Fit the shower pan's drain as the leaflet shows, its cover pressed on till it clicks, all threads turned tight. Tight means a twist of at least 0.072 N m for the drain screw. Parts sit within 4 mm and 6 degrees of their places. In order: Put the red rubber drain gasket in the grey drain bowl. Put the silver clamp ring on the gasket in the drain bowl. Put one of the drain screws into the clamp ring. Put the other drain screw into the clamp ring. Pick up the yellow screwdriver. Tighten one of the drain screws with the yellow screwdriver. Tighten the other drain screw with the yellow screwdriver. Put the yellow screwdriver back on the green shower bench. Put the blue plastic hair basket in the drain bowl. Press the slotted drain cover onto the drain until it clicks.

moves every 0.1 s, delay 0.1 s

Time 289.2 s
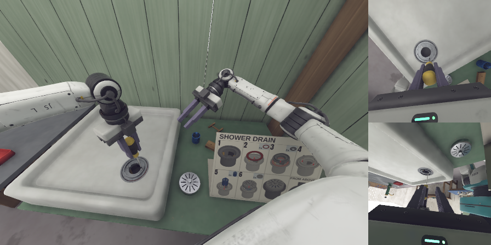C542 R496591346431555453558502418040e586563318 L450603319500600500544500590029e401530263 E475542

L500506500500510500500
L500503500500538500500
L500503500500550500500
L500503500500553500500
L500503500500553500500
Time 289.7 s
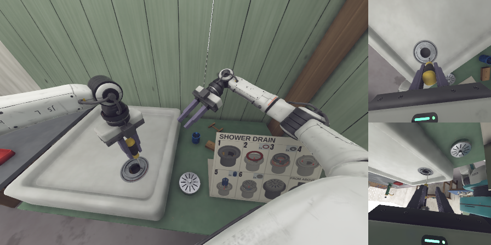C542 R496591346431555453558503418040e586563318 L450605319500600500568500574029e401532263 E475542

L500503500500553500500
L500503500500553500500
L500503500500553500500
L500503500500553500500
L500503500500553499500
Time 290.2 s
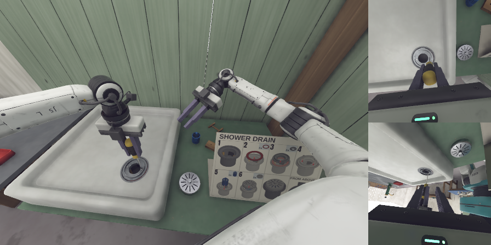C542 R496591346431555453558503418040e586563318 L450605319499600500596501474029e401534263 E475542

L500503500500553499500e498502499
L500503500500553500500
L501503500500553500500
L501503500500553500500
L500503500500554499500
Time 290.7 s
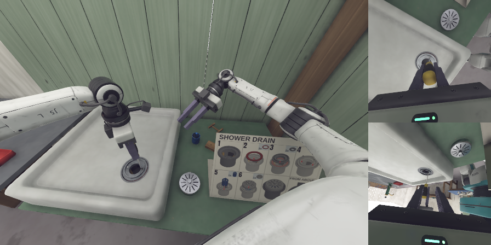C542 R496591346431555453558503418040e586564318 L450606319499600500541500409029e400535263 E475542

L500503500500554499500
L501503500500554499500
L501503500500551500500
L501503500500534500500
hold
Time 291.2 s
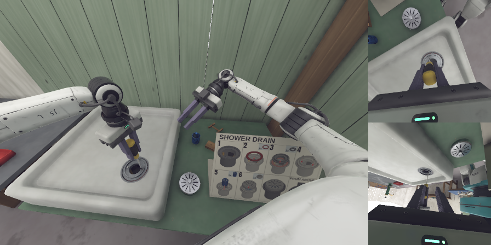C542 R496591346431555453558503418040e586564318 L450606319499600500450500413029e400536263 E475542

hold
L501503500500504499500
hold
hold
L501496500500495499500
L498489500500487499500
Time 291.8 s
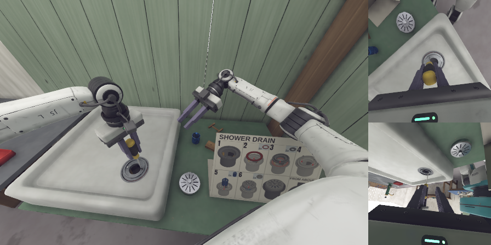C542 R496591346431555453558503418040e586564318 L450606319499600500443500418029e400536263 E475542

L484488501500483499500
L469494503500481500500
L463499504500481500500
L465502504500479500500
L478502502500468500500e493498494
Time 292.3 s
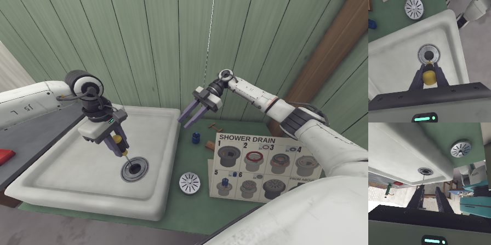C542 R496591346431555453558502418040e586564318 L437602320500600500474500403029e395534259 E475542

L493501501500456500500e499495499
L500499501500450501500
L501500500500449500500
L500500499500449500500
L500500500500448500500
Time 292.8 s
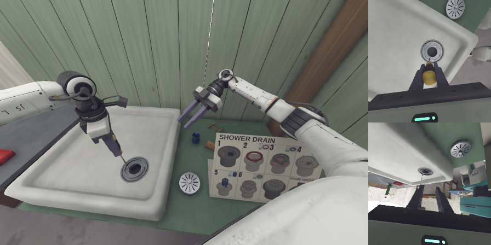C542 R496591346431555453558502418040e586564318 L433603321500600500565500424029e393533257 E475542

L501500500500448500500
L501500500500449500500
L500500500501449500500
L500500500501449500500
L500500500500449500500
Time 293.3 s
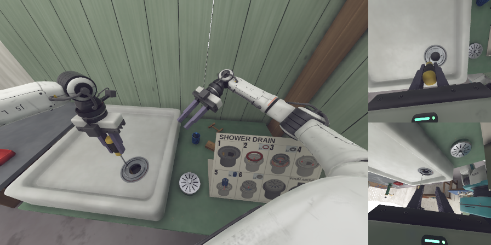C542 R496591346431555453558502418040e586564318 L434603321500600501600500502029e393533257 E475542

L501500500500448500500e502494501
L500500500500448500500
R500500500 L500499501500449500500
L500500500500449499500
L500500500500449500500
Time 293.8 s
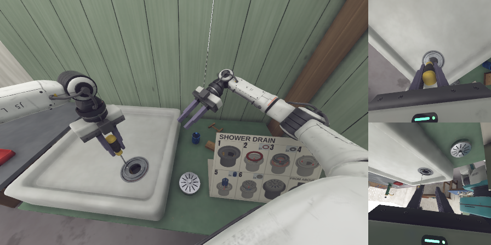C542 R496591346431555453558502418040e586564318 L434603321500600500553500585029e394531257 E475542

L499500500500448500500
L500500500500448500500
L500500500500449500500
L500501501500453500500
L500504500500470500500
